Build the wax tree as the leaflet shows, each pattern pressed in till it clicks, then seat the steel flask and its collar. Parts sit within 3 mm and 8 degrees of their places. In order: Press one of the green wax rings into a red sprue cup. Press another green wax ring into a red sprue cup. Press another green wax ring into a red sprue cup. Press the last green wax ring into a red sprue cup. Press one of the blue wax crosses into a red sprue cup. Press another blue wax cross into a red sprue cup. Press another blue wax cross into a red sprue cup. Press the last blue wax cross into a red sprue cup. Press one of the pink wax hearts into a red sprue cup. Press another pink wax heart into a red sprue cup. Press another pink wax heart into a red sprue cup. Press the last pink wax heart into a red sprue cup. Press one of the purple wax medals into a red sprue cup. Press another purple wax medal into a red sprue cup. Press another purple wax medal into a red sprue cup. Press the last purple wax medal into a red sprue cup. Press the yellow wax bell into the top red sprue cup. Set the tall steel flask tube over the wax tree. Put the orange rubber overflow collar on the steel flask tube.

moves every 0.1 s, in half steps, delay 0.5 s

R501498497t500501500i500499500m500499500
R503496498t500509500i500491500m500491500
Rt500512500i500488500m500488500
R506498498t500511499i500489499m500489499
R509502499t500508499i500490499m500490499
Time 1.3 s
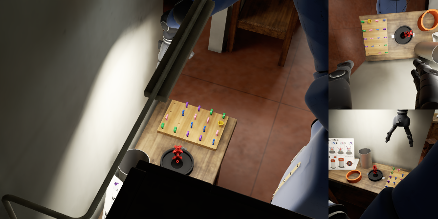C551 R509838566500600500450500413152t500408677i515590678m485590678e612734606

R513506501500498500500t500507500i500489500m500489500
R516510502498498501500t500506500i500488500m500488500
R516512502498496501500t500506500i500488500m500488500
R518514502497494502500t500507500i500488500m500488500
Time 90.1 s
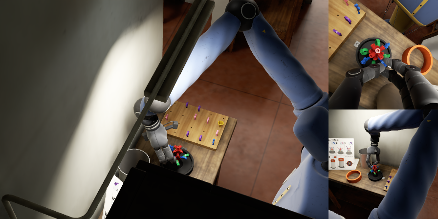C551 R508895514534593486511481402000t500493675i515510679m485503675e571781586

R501496497t500499500i500501500
R494486492t500499499
R488474486e497486478
R486458483e502476474
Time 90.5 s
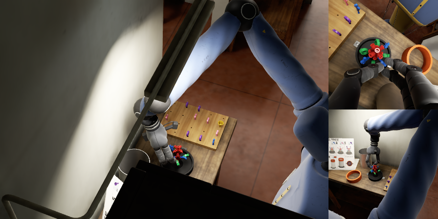C551 R508895513534593486511481402000t500490675i515513679m485506675e571781586

R492446484497500502500e513474484
R511436498491496508500t500499501m500503501e544480526
R531434518484494515500t500498502m500505502e573490571
R544444531477492520500t500497502i500499499m500506502e598498601
R550460532475492524500e602518615
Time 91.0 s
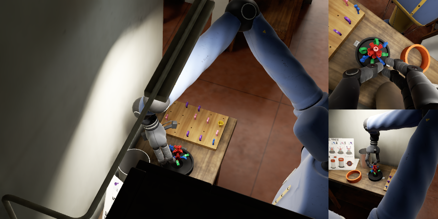C551 R507892512534593486511481402000t500489674i515514679m485507676e571779583

R551478531475492524500t500498501e599542621
R553494532477492523500e596558621
R551506534477490523500e598568615
R554516534476490525500m500501500e604576611
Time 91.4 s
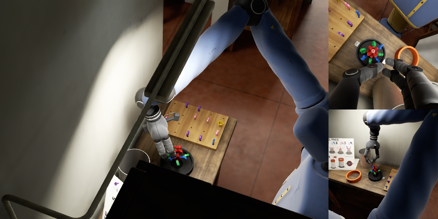C551 R509880512528594481514476404001t500488675i515514679m485509676e581774589

R554524534474492526500e611586607
R554528534475492528500
R554530534475492528500
R555530533478492529500
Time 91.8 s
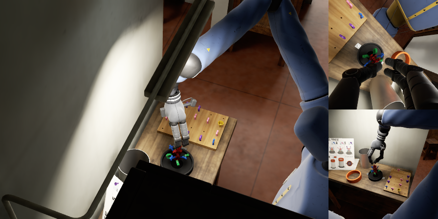C551 R519875519514593466526463411005t500486676i515513678m485513678e602781613

R556530535478492529500
R556530535478492529500e631604557
R558534536480494528500e637600544
R558536536483494525500e632594530
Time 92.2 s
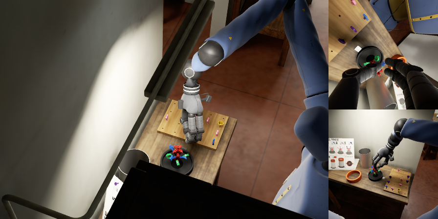C551 R530880527499587451540455420005t500485676i515513678m485513678e625797634

R553536532488496518500e609586519
R544534526494498509500
R523530513
R509524503500500500500
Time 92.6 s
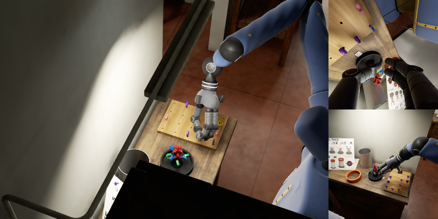C551 R541886534484576437554453430005t500485676i515513678m485513678e651818649

R502512499
hold
hold
hold
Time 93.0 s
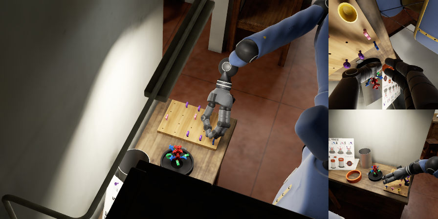C551 R552893542476567430562455436005t500485676i515513678m485513678e673835653

hold
R502508499t500497500i500503500m500503500
R502516499
R502522499500502500500t500497500
R501524497
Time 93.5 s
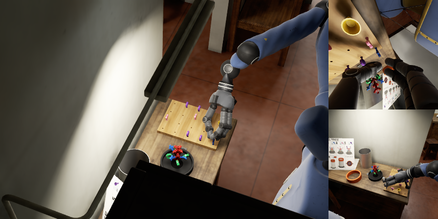C551 R553897542476567429562455436005t500485676i515513678m485513678e675837653

R501522497
R501520497
R501510497
hold
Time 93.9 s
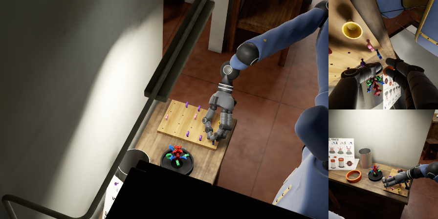C551 R553899543476567430562455436010t500483676i515516678m485516678e675838654

hold
Rt500504500i500496500m500497500
Rt500505500m500496500
Ri500496500
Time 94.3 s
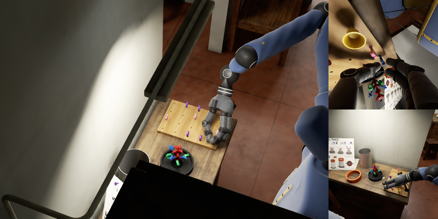C551 R553905543476567430562455436012t500482676i515516678m485516678e674840654

Rt500505500i500495500m500496500
Rt500505500m500496500
Rt500505500i500495500m500496500
Rt500499500i500499500m500496500
Rt500505498i500495498m500497499
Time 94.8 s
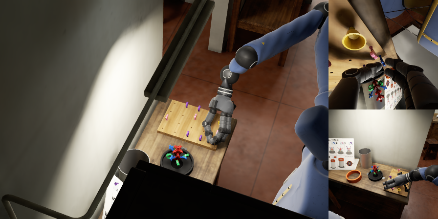C551 R553905543475567430562455436005t500486676i515513678m485514678e674840654

Rt500515492i500487494m500490495
Rt500525486i500480490m500484491
R501496497t500525485i500478489m500484491
R501484497i500477488
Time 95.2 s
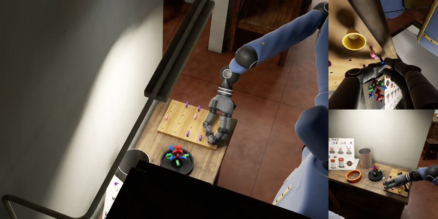C551 R553905543475567430562455436000t500490677i515511679m485509678e674840654

R501468497501500502500t500522487i500476488m500486493e514488496
R498452497505498504500
R496442493509490511500t500522488
R490446492520476523500
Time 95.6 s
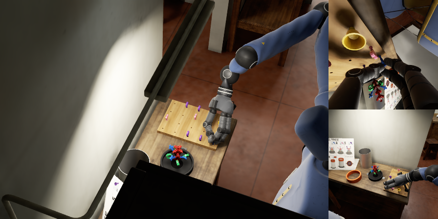C551 R553905543476567430562455436000t500493675i515510678m485503675e674840654

R489458491532464534500
R488468489541456540500e467440486
R490474488542450542500e467436483
R490476488541448537500e463436481
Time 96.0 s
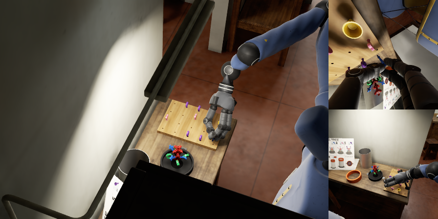C551 R553897542475568431563458435000t500494674i515510678m485503674e675837653

R488476489542448535500e460436479
R487478487544446534500e457434475
R486478486543444532500e459430470
R486480486542442527500
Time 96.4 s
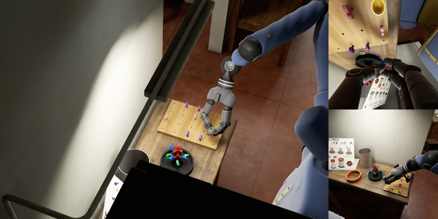C551 R550890541474577441586491450000t500494674i515510678m485503675e669827651

R484482487543442525500
R481484486543440522500
R481486486544438519500e449426452
R482490483544438516500e449426448
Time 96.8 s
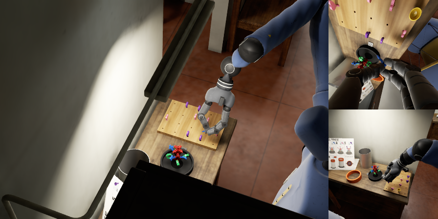C551 R548885540474586456596525490000t500494674i515510678m485503675e660812646

R481492482543438515500t500521488i500475487e446430444
R480496484543438510500e444436444
R480500484543438507500e442440440
R480506484543436503500e440442434
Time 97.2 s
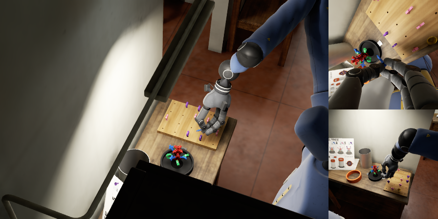C551 R544882538474592472584536541000t500494674i515510678m485503675e649797638

R480508484543436500500e440444431
R483510485542438499500e439450430
R482514483538442496500e438456431
R476518482533452495500e437466436
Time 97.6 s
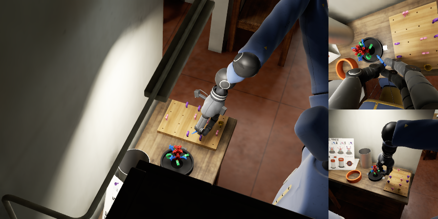C551 R540882536474596489551523583000t500494674i515510678m485503675e637781626

R475522480524464496500e439480447
R478524481513480498500
R485522484
R490516488
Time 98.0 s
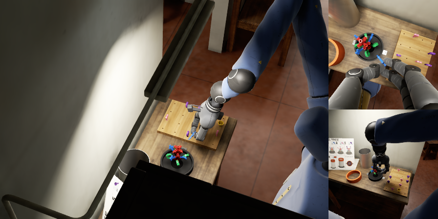C551 R535884533475597507507494600000t500494674i515510678m485503675e623769611

R492510488t500520489i500475486
R495504489
R497502492
R498500494
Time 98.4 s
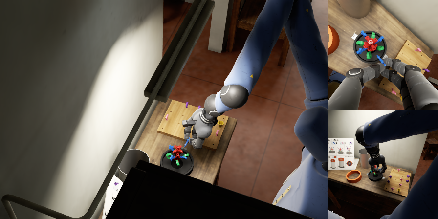C551 R530889530475596516485480597000t500494674i515510678m485503675e610763599

R499500496
hold
hold
R501498497
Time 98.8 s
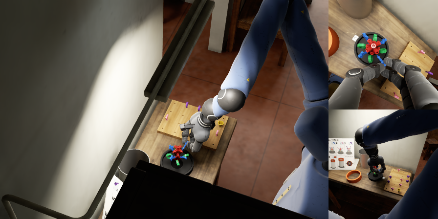C551 R529892528475596516485480597000t500494675i515509678m485503674e606764597

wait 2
R499498496506504501500
R498500494508508502500
R496502491
R496504491503504501500
R496506493t500520490i500474486
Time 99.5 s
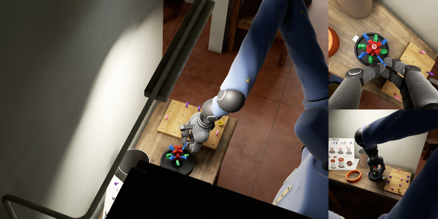C551 R528892528475596516485480597000t500494675i515509678m485503674e605765597

R493506490
hold
R498500494
hold
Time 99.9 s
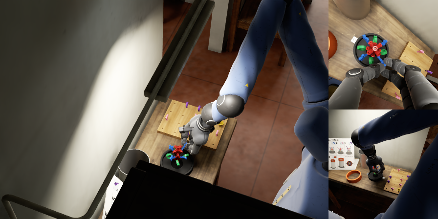C551 R528893527475595520489477597000t500494675i515509678m485503674e602763593

hold
R498502494
R493508490
R492508488
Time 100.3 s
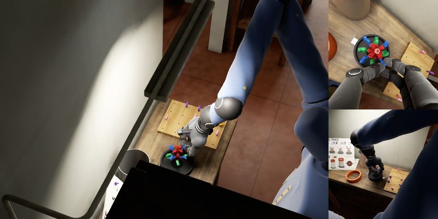C551 R527894526475595521490476597000t500494675i515509678m485503675e599763591

R491510487i500472485
R491508489
Rt500522487i500476489e497504499
R497502495
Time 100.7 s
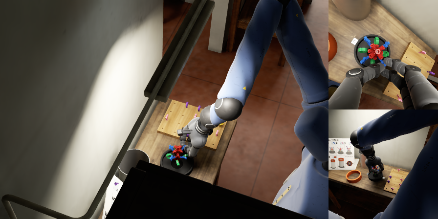C551 R526894526475595521490476597000t500494675i515510678m485503675e599763591

R500498500
R501496502
R501496502
hold
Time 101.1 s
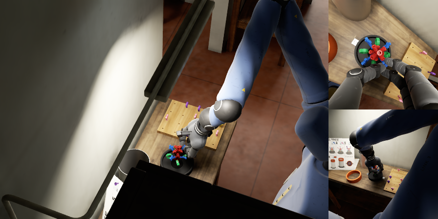C551 R526895525475595521490476597000t500496674i515511678m485504675e597763589

R502496499
hold
hold
Rt500517490i500482492m500489495
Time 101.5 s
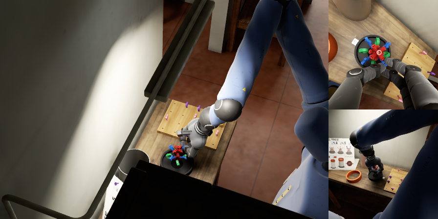C551 R526895525475595521490476597000t500496674i515511678m485504675e598763590

Rt500506497i500494497m500496498
Rt500499500i500501500m500501500
Rt500498500i500502500m500502500
Rt500498500i500503500m500503500
Rt500497500i500504500m500503500
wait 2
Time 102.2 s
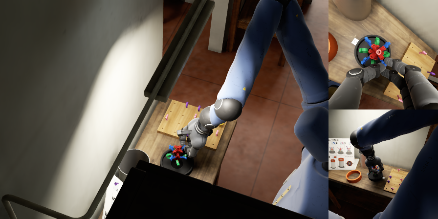C551 R526895526475595520489476597000t500494675i515511679m485504675e599763590

R501496497i500500499
R507488503t500499499i500499500
R514478510
R523466523502498499500
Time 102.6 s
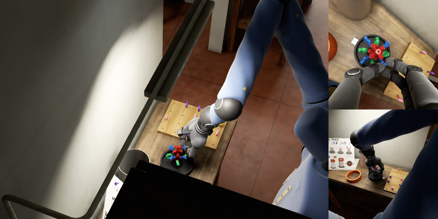C551 R526894526475595520490476597000t500491675i515515679m485507675e599763590

R526462536502498496500t500501500
R524468551509494489500t500498501m500503501e543488515
R520480563517488479500t500497502m500505502e523484495
R515490574525482469500t500496502e496482472
R512496583531478460500i500499499m500504502e484464436
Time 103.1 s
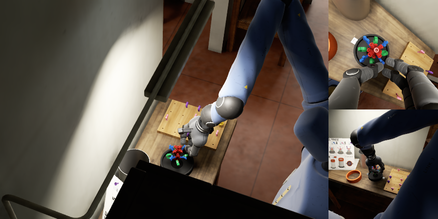C551 R527892527475595520490476597000t500489674i515515679m485508675e602762592

R513500589534476456500e474452407
R515506591532476455500e459462402
R514518587530478454500t500499500e446470392
R512530580525480457500e432486404
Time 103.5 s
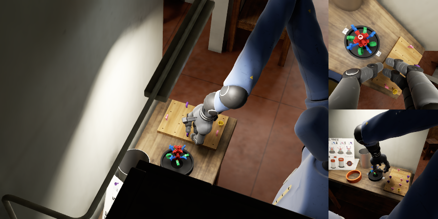C551 R533886538481595525482472594002t500488675i515515679m485510676e611760594

R510536563519488471500m500501500e437508448
R508542548511494483500e447522489
R506538527506496494500
R504526509503498498500
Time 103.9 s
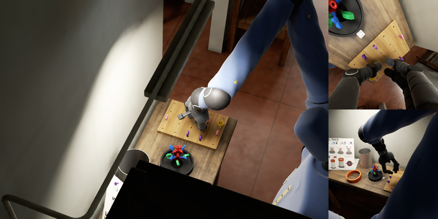C551 R536887557503590543457462582005t500486676i515514678m485513678e607752579

R503512498
R499502496
hold
R501498497
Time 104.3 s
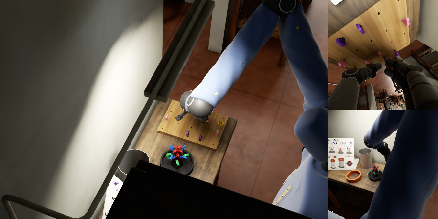C551 R538894572518582555441464573006t500485676i515514678m485514678e596752568

hold
hold
hold
R502506499t500497500i500503500m500502500
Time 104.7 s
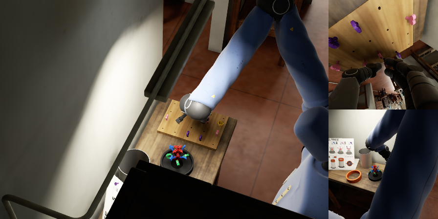C551 R539898574518581556440464572007t500485676i515514678m485514678e592754568

R504516502
R504524502m500502500
R504524499
R503522498
R501518497
R501510497
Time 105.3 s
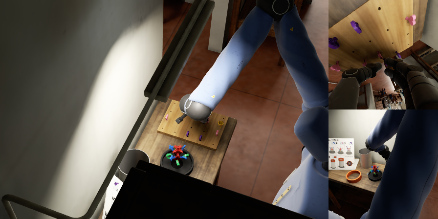C551 R539899574518581556440464572007t500484676i515514678m485514678e592754568

hold
hold
Rt500504500i500496500m500496500
R501498497m500495500
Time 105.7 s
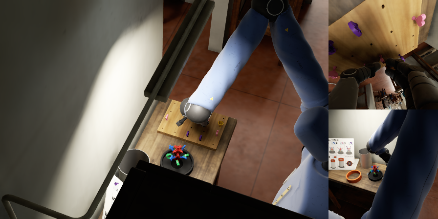C551 R539904574518581556440464572012t500482676i515517678m485516678e588757570

Rt500504500i500496500
Rt500505500i500495500m500495500
Rm500495500
Rt500504500i500495500m500495500
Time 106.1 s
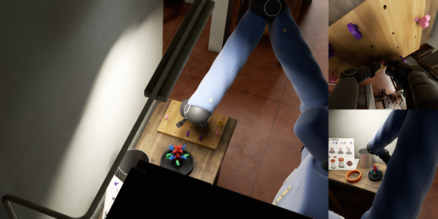C551 R539906574518581556440464571012t500482676i515517678m485516678e587758570

R501494497t500504499i500497499m500497499
R501482497t500514493i500489495m500491495
R501468497t500523487i500482490m500484491
R502448492501502502500t500524485i500479489m500483491e533474488
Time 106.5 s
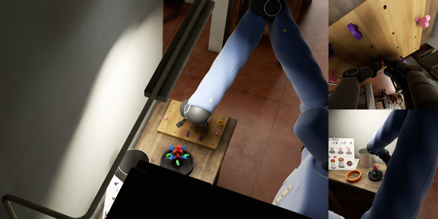C551 R539906574518581556440464572003t500487676i515512678m485511678e587758571

R501432483500506507500t500523487i500478489m500484492e547466484
R499426465498516518500t500522488
R497430449494528530500m500486493
R497444437490540543500
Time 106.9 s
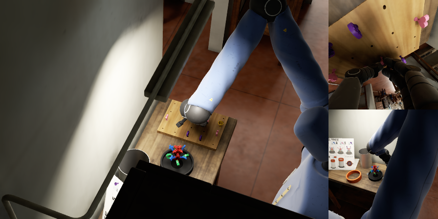C551 R539905574518581556440464572000t500491676i515510678m485506677e588758570

R497458430488548547500
R496470426485552546500e550498539
R496482421482552545500e541504540
R497490418479554545500e532510546
